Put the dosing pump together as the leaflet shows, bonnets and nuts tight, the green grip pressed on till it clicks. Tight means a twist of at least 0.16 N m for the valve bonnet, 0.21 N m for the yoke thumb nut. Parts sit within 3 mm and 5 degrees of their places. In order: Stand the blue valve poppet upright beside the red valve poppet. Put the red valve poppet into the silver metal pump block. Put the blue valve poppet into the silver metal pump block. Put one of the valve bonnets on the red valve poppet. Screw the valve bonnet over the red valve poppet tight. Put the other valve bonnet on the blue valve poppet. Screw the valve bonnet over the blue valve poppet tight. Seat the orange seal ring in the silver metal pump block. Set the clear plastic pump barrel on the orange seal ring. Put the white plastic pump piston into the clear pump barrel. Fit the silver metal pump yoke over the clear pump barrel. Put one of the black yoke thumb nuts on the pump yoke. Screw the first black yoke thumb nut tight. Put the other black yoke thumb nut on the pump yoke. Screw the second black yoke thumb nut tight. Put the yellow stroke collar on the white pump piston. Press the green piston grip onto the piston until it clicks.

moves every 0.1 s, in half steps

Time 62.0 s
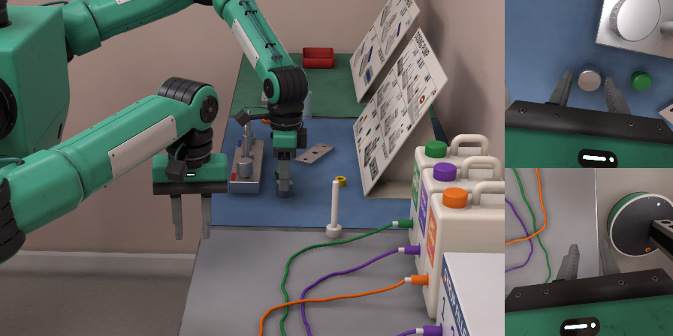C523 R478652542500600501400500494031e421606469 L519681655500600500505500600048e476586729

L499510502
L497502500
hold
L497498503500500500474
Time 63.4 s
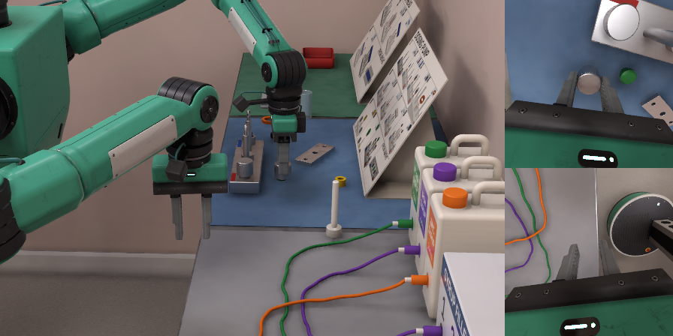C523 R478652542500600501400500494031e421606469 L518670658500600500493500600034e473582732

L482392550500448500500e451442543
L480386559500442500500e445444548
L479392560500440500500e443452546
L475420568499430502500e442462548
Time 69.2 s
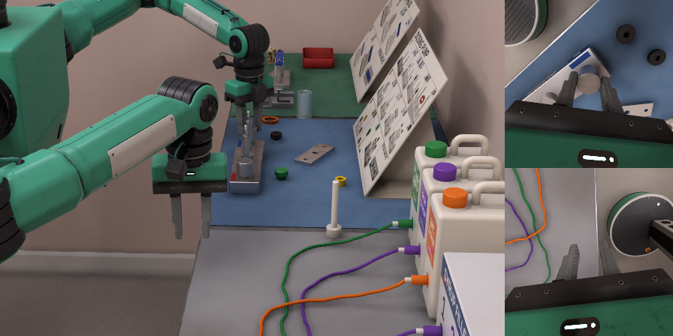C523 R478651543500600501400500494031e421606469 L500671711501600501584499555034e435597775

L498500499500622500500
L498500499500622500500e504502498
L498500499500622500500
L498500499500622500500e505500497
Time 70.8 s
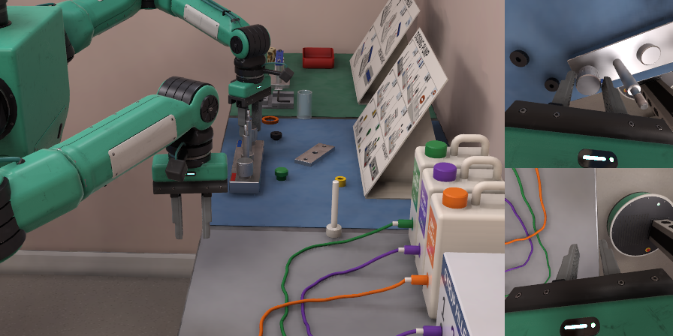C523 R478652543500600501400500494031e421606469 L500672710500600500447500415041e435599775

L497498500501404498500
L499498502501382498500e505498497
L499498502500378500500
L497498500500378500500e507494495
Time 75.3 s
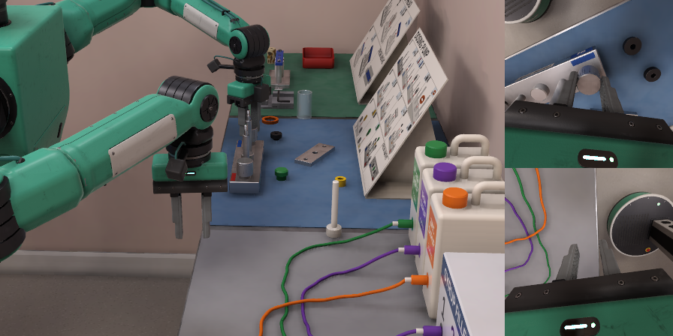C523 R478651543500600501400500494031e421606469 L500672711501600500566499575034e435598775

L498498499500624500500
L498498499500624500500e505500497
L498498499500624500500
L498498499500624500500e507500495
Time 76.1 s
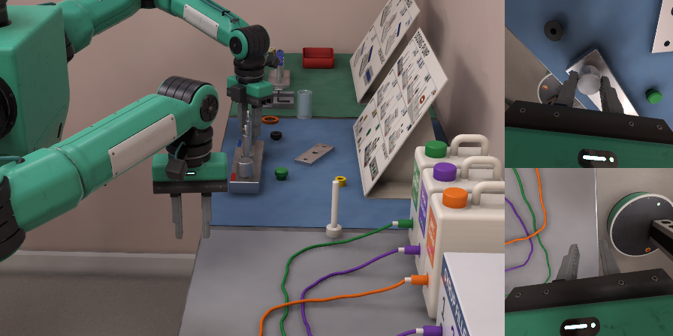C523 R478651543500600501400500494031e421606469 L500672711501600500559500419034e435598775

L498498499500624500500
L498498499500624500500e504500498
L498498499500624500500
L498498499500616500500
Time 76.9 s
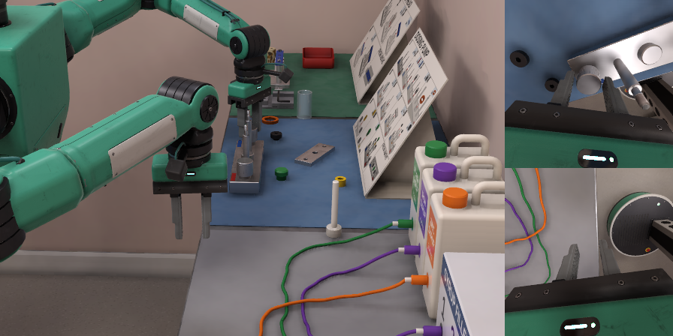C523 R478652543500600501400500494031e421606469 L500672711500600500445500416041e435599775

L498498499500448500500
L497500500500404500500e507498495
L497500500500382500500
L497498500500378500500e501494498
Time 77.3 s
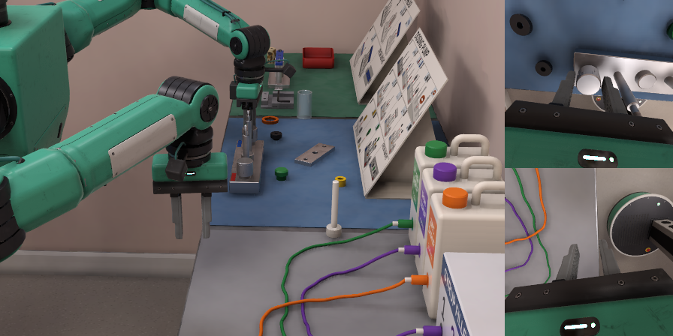C523 R478651543500600501400500494031e421606469 L500672711500600500499500400041e435599775

L499498502500378500500
L500496500500378500500
L498498499500378500500e505496497
L497500500500378500500
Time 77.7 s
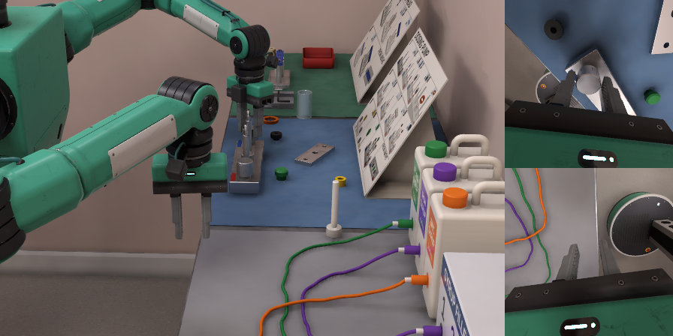C523 R478651543500600501400500494031e421606469 L500672711501600500577499436041e435598775

L497498500500378500500
L497498500502378501500e504494498
L498498499500378500500
L498498499500378500500
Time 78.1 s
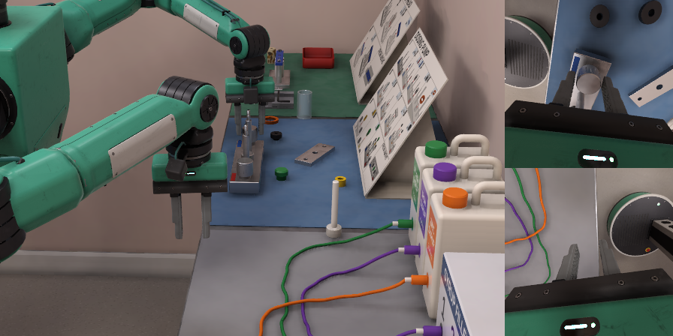C523 R478651543500600501400500494031e421606469 L500672711501600500598499519041e435598775

L497500500500376500500e505498497
L499498502500376500500
L497498500500378500500e507496495
L497498500500378500500
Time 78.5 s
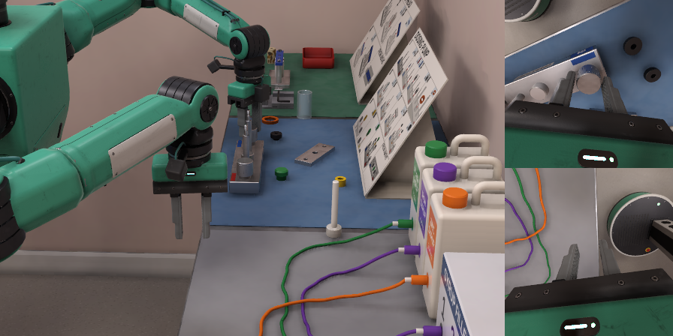C523 R478652543500600501400500494031e421606469 L500672711501600500547499588041e435598775

L498498499500376500500e507494495
L497498500500378500500
L497498500500378500500e501492498
L497498500498378499500
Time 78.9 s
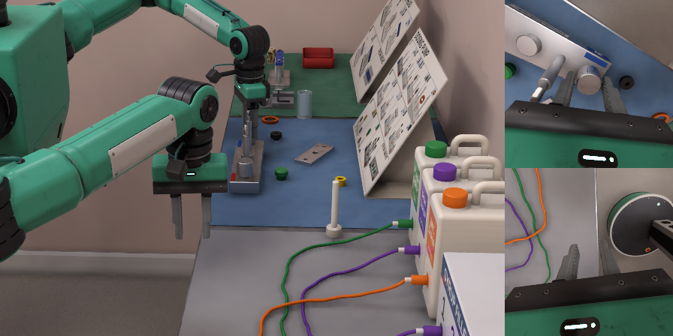C523 R478652543500600501400500494031e421606469 L500672711500600501472500596041e435597774

L498498499498376499500
L498498499500378500500e505496497
L499500502500378500500
L499498502500378500500e507496495
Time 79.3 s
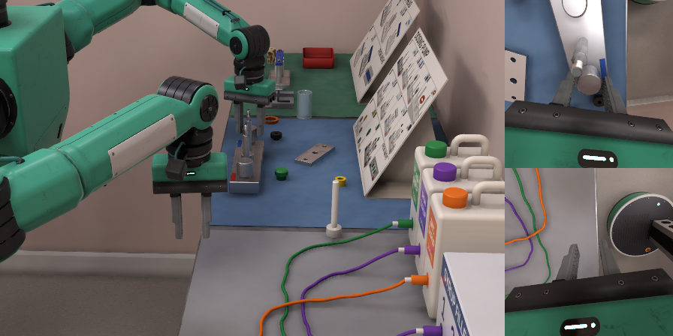C523 R478651543500600501400500494031e421606469 L500672711501600500404501528041e435596774

L497498500500378500500
L498498499500386500481e507496495
L497500500500426500500
hold
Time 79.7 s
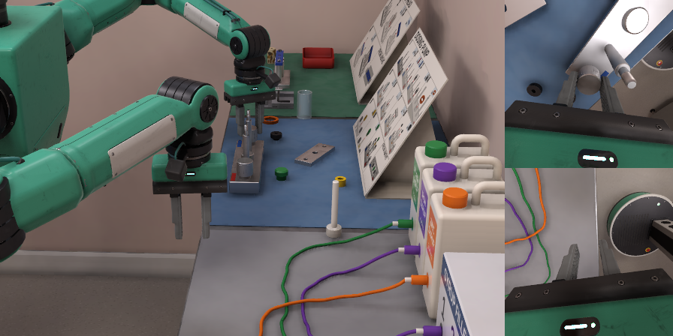C523 R478652543500600501400500494031e421606469 L500672711500600500411500455034e435596774

hold
hold
hold
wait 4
L499500502500548500500
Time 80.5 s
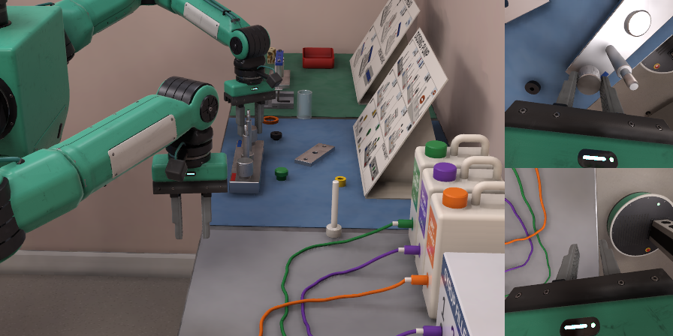C523 R478652543500600501400500494031e421606469 L500672711500600500411500454034e435596774

L499500502500598500500e504502498
L499500502500622500500
L499500502500622500500e503502500
L499500502498624499500
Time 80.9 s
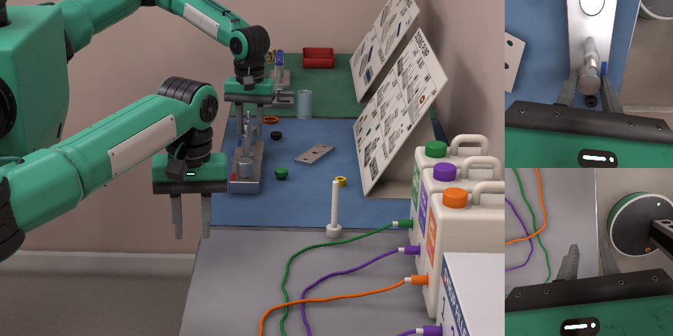C523 R478652543500600501400500494031e421606469 L500672711500600500404500529034e435597774

L499500502500624500500e500496500
L499500502500624500500
L499500502500624500500
L499500502500624500500e503502500
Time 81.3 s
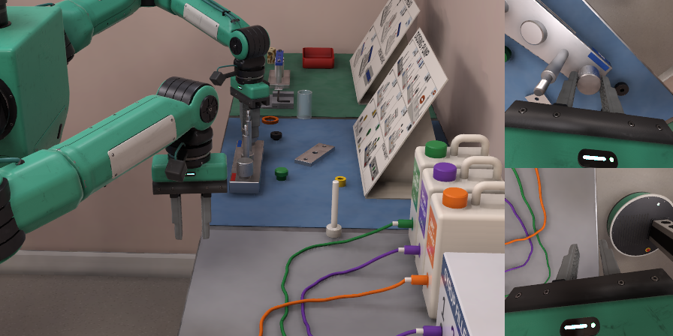C523 R478652543500600501400500494031e421606469 L500672711500600500453500588034e435597775

L499500502500622500500
L499500502500622500500e505500497
L499500502500622500500
L500500500500622500500e504500498
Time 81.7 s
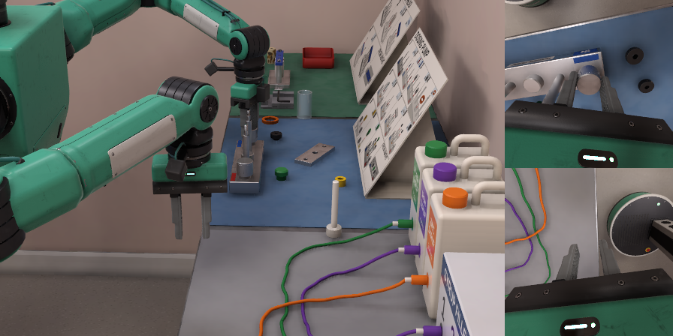C523 R478652543500600501400500494031e421606469 L500673711501600500549499587034e435598775

L500500500500622500500
L498500499500624500500e505500497
L497500500500624500500
L497500500500624500500e500500500
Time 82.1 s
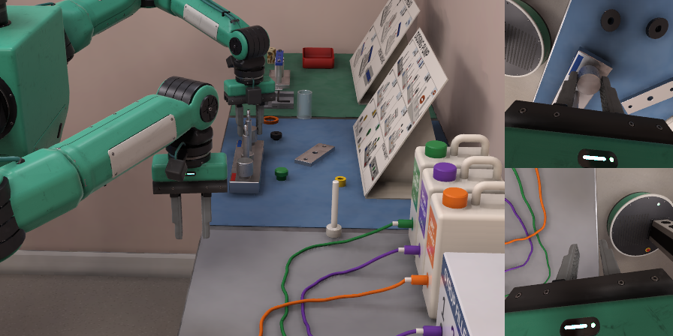C523 R478652543500600501400500494031e421606469 L500673711501600500596499528034e435598775

L497500500500622500500
L497500500500622500500
L497500500500622500500e504500498
L497500500500624500500
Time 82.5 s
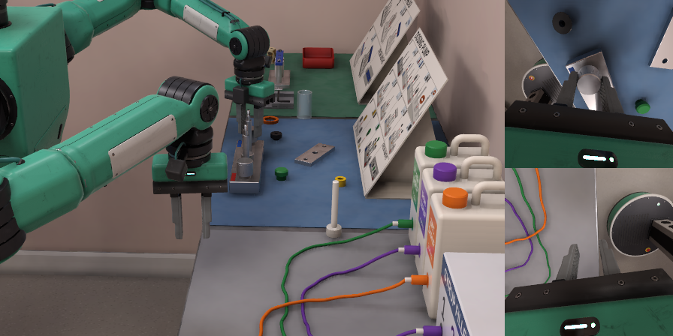C523 R478652543500600501400500494031e421606469 L500673711501600500582499443034e434599775

L497500500500624500500
L497500500500624500500e505500497
L497500500500624500500
L497500500500622500500
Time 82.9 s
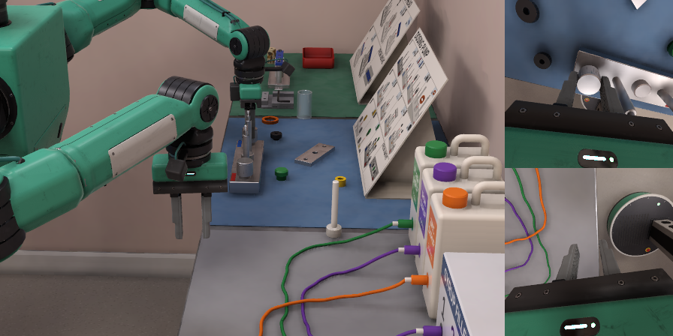C523 R478651543500600501400500494031e421606469 L500673711501600500496500400034e435599775

L497500500500614500500e505502497
L497500500500572500500
L497500500500528500510
L497500500500502500507
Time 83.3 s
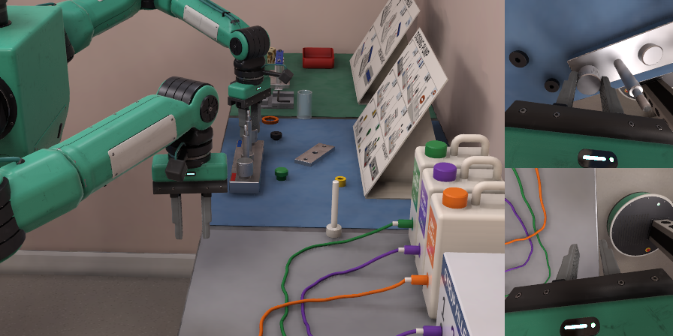C523 R478652543500600501400500494031e421606469 L500673711501600500445500416034e435599775

L499498502500490500500
L500496500500452500500
L498498499500412500500e505496497
L497500500500392500500
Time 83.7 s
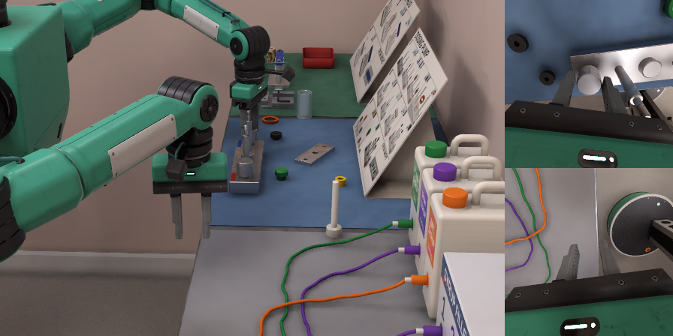C523 R478651543500600501400500494031e421606469 L500673711500600500475500403041e435599775

L497498500500388500500
L497498500500388500500e507498495
L498498499500388500500
L498498499500388500500
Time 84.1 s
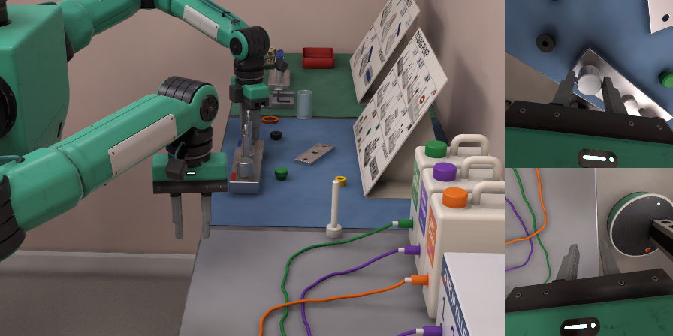C523 R478651543500600501400500494031e421605469 L500673711500600500552499415041e435599775

L497498500500388500500e503496497
L499498502502388501500
L500498500500388500500
L497498500500386500500e507498495
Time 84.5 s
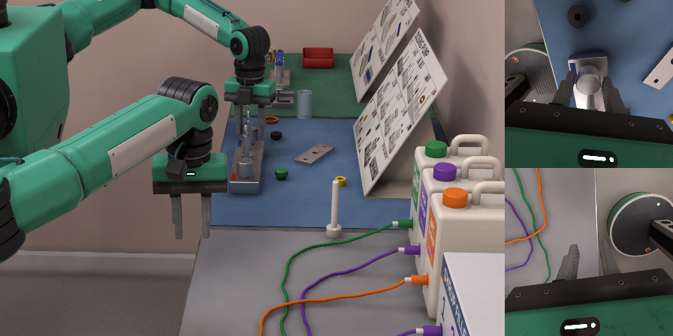C523 R478652543500600501400500494031e421606469 L500673711500600500595500470041e435599775

L497498500500388500500
L497498500500388500500e507496495
L497500500500394500481
L498498499500432500500
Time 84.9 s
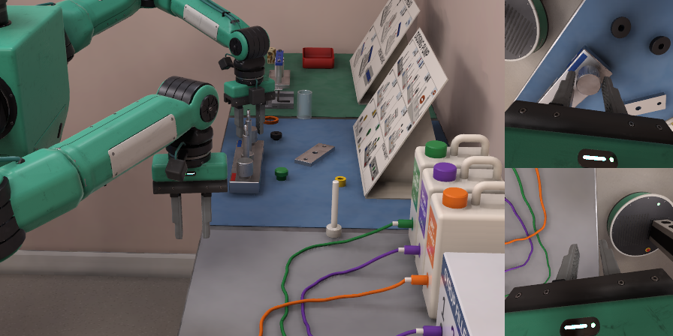C523 R478651543500600501400500494031e421606469 L500673711501600500587499548041e435598775

hold
hold
L497498500500500500500
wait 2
L497498500500542500500e507498495
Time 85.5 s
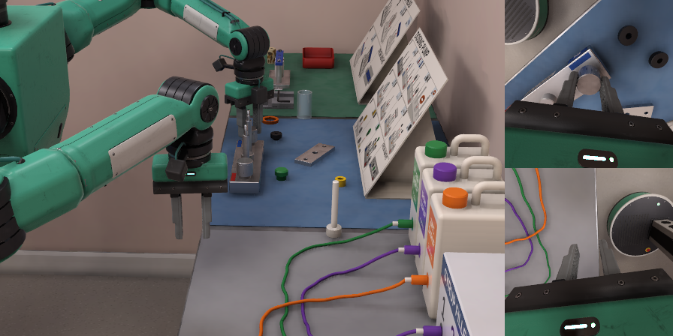C523 R478652543500600501400500494031e421606469 L500673711501600500576499565034e435598775

L497498500500586500500
L497498500500606500500e507500495
L497498500500602500500
L498498499500590500500
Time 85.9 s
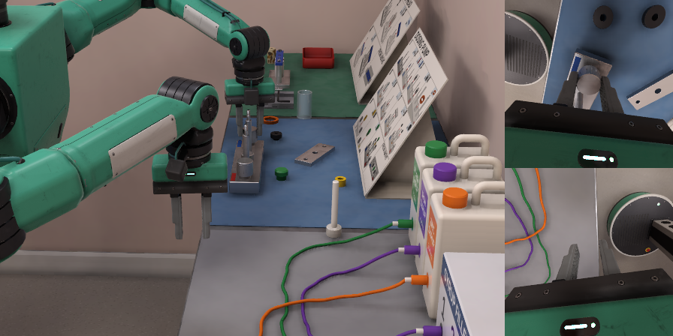C523 R478652543500600501400500494031e421606469 L500673711501600500599499513034e435598775

L497498500500578500500e507498495
L497498500500570500500
L497498500500568500500
L497498500500568500500
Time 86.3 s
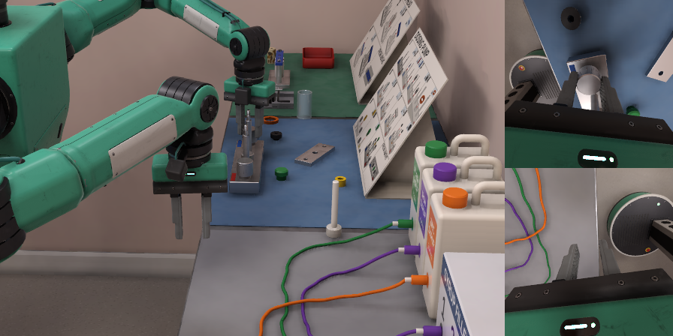C523 R478652543500600501400500494031e421606469 L500673711501600500588499453034e435598775

L497498500500570500500e507498495
L497498500500570500500
L497498500500568500500
L497498500500568500500
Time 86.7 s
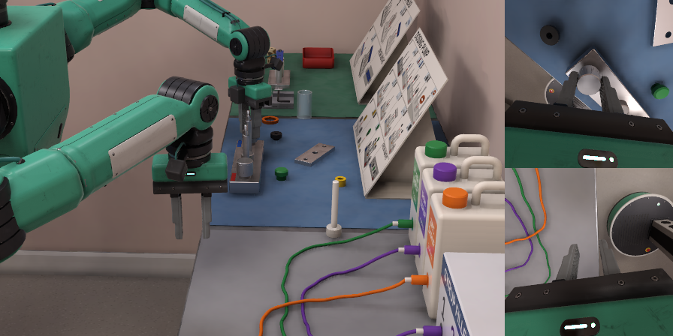C523 R478652543500600501400500494031e421606469 L500673711500600500554500416034e435599775

L497498500500566500500e505498497
L497498500500552500500
L497498500500476500500
hold
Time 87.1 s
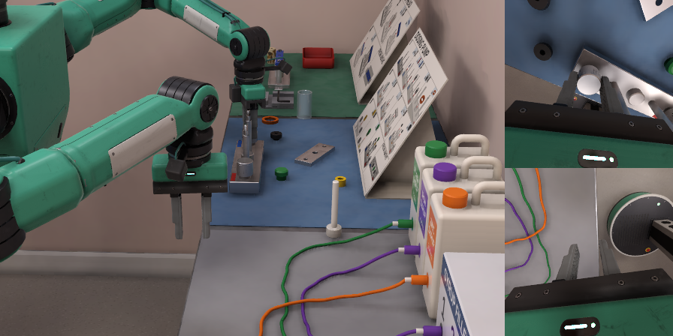C523 R478652543500600501400500494031e421606469 L500673711500600500534500406034e435599775

hold
hold
hold
L497498500500514500500
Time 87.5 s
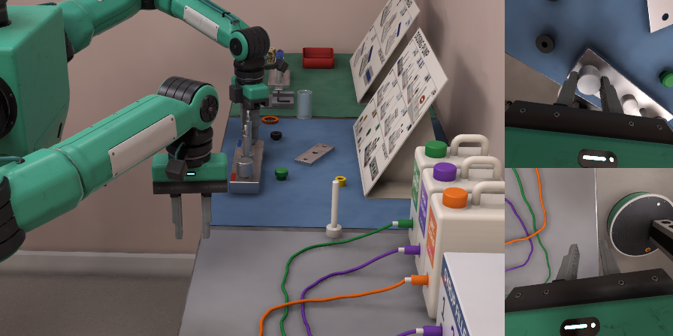C523 R478652543500600501400500494031e421606469 L500673711500600500542500409034e435599775

L497498500500528500500
L497498500500536500500
L497498500500536500500
L497498500500526500500
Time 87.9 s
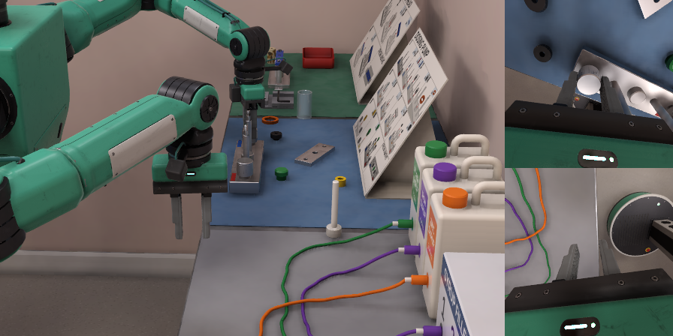C523 R478652543500600501400500494031e421606469 L500673711500600500521500402034e435600775

hold
hold
L499498502500504500511
hold
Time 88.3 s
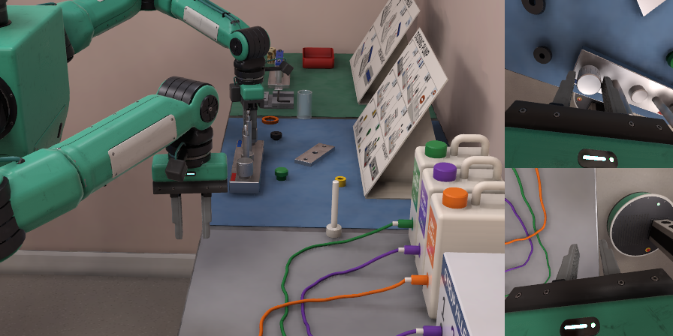C523 R478652543500600501400500494031e421606469 L500673711500600500519500402045e435600775

hold
hold
L498496499
L498484499
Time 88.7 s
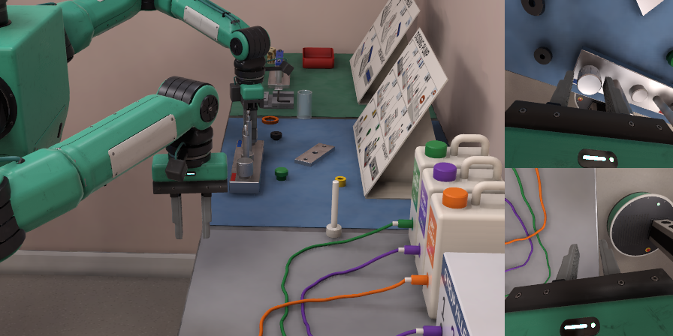C523 R478652543500600501400500494031e421606469 L500673711500600500517500402045e435600775

L498466499
L497440500
L497418500e493474499
L499398507500498500500e491466498
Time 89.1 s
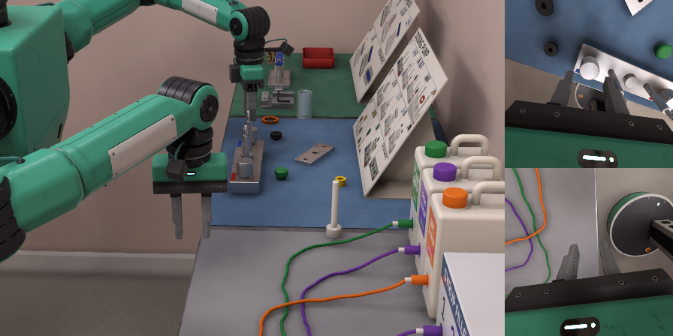C523 R478652543500600501400500494031e421606469 L500659711500600500517500402045e433597775

L505400519500494500503
L511452556500482500500
L517516592500470500503
L522554612500464500500
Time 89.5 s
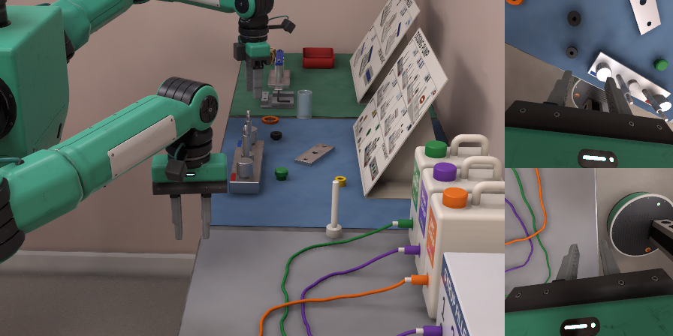C523 R478652542500600501400500494031e421606469 L502651721500600500529500404051e427596778

L522560614500464500503e468528517
L523560613500464500500e474520512
L522560612503464500500e482520509
L522560609503464500500e491518505
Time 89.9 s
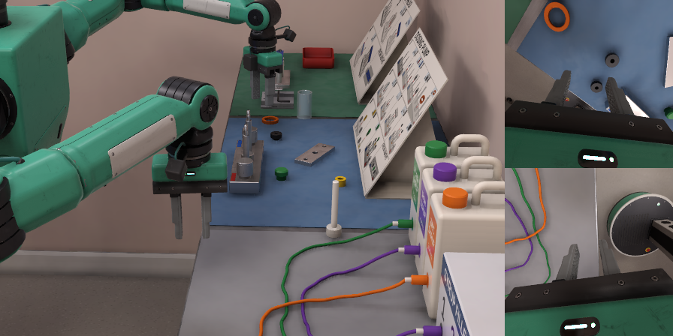C523 R478651543500600501400500494031e421606469 L508666748500600500556500417054e421602781

L521558606501466498504e495514503
L519552596501470498500e503510500
L515542580501474498500
L509532552501482498500
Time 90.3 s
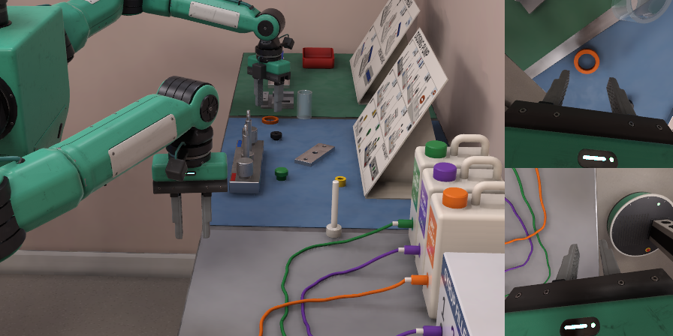C523 R478651543500600501400500494031e421606469 L512676767500600499572499430058e420604782

L504522527
L501510508503498500500
hold
hold
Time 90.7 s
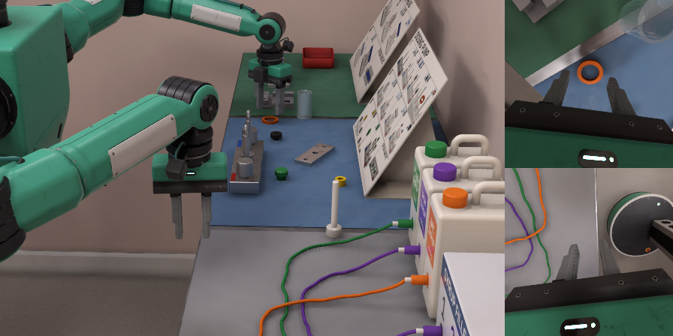C523 R478651543500600501400500494031e421606469 L512679769500600500573500432058e421605781

hold
L497498500
hold
L498506499
L500514497
L501522498
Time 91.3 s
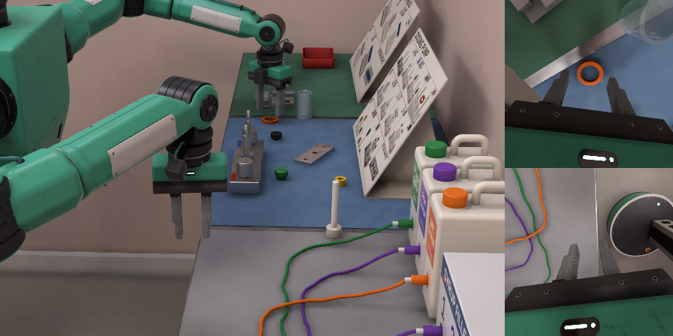C523 R478651543500600501400500494031e421606469 L512680769500600500573500432058e421605781

L501526498498498499500
L498522499
L497516497500500500500
hold
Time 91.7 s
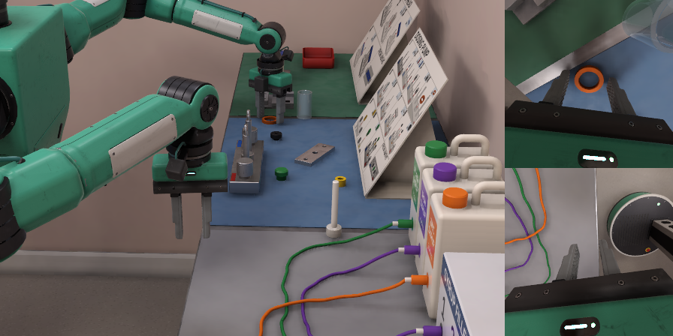C523 R478651543500600501400500494031e421606469 L513685769501600500574499432058e423606781

hold
hold
L498498499500500500484
hold
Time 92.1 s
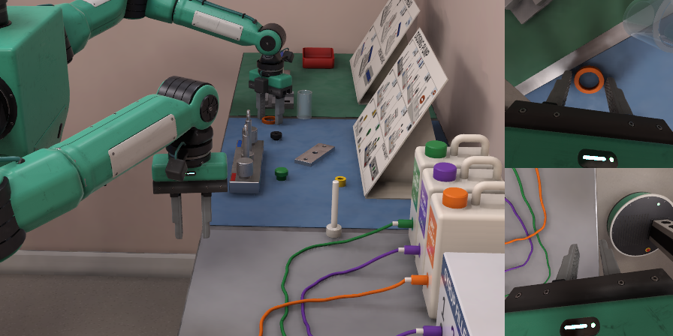C523 R478651543500600501400500494031e421606469 L513686769500600500573500432043e423606781

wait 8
L498496499
hold
hold
hold
L497482497
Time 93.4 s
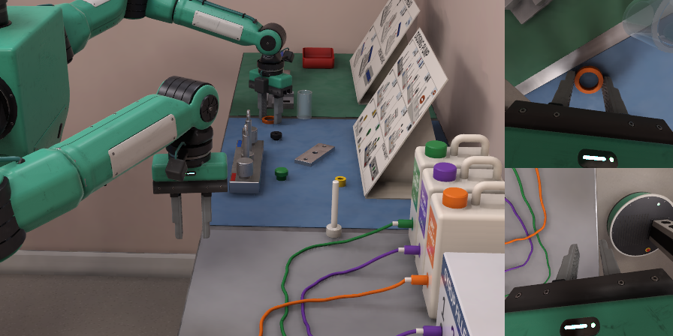C523 R478651543500600501400500494031e421606469 L513685769500600500573500432042e423606781

L496466492
L493448471
L489440444
L485434415e505480497
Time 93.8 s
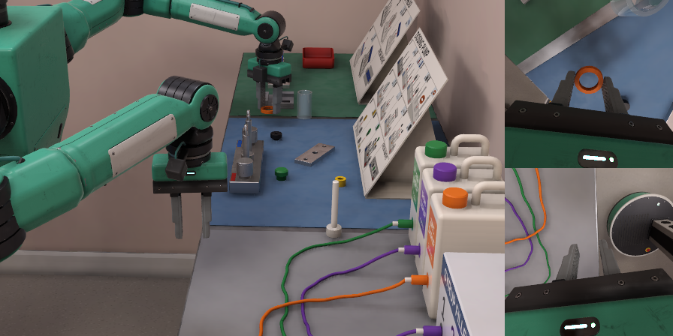C523 R478651543500600501400500494031e421606469 L512675761500600500573500432042e421605781

L482434397e509478495
L480432387e518476491
L478430386e522476489
L478430386e531472484
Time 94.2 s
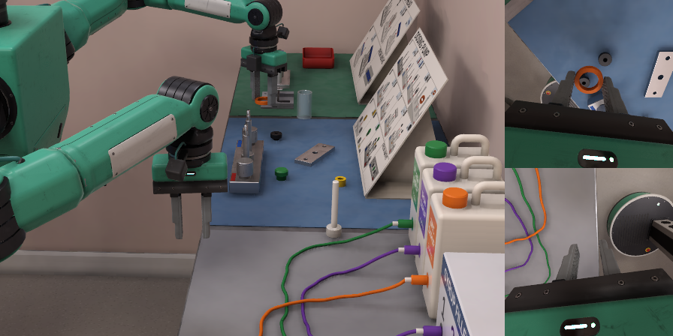C523 R478652543500600501400500494031e421606469 L508663741501600501573500432042e423600780

L478432386e538466479
L478436386e546462473
L479440381e548458470
L477458377
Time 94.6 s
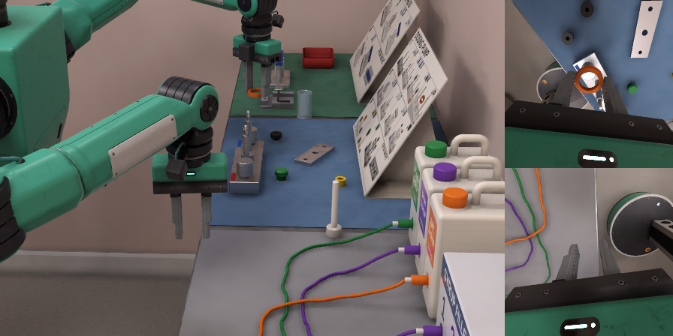C523 R478652543500600501400500494031e421606469 L504648713501600501573500432042e431593775

L478480376
L479504378499498502500
L480522392e564478451
L485550428
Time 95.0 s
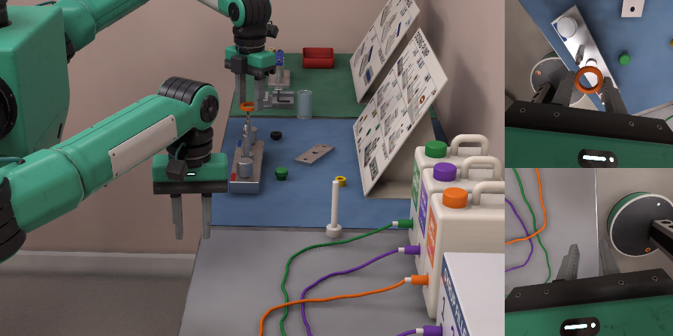C523 R478652543500600501400500494031e421606469 L500650689500600501574500433042e445587766

L489574463
L495586488
L498582499e517530496
L499564502e512518495
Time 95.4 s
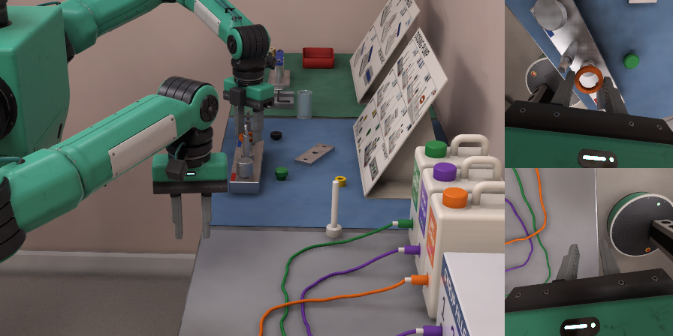C523 R478652543500600501400500494031e421606469 L500668686500600500574500433042e450592763

L497540500e509512495
L497518500e506512499
Le503506500
hold
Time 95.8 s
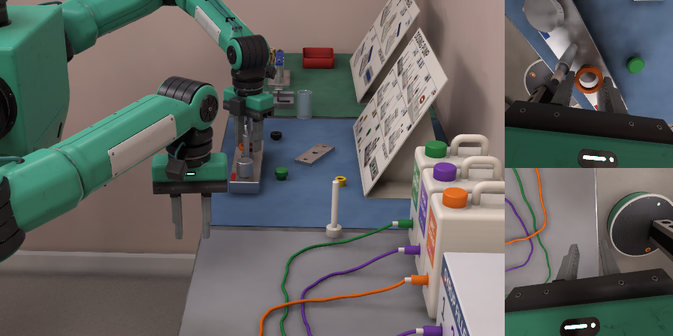C523 R478652543500600501400500494031e421606469 L500671686500600500574500433042e451594763

hold
hold
L497502500
L496506502500500497500
L496510502
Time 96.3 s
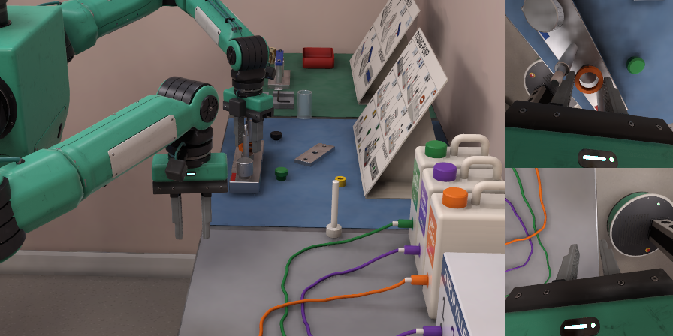C523 R478652543500600501400500494031e421606469 L500672686500600500574500433042e451594763

L496510502
L497510500
L497510500
L497510500
